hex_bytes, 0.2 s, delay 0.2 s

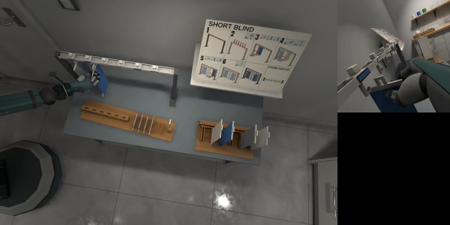R -347 1032 493, 35 37 86, 93 -8 -35, 0, tips 15 42 123, 21 51 125, 3 51 125. Base. Camera 1316, 1 96 27, 100 -1 0

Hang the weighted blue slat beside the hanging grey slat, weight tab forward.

8347CD86F81D80F7D8FFF800800800800800800800800800800800800
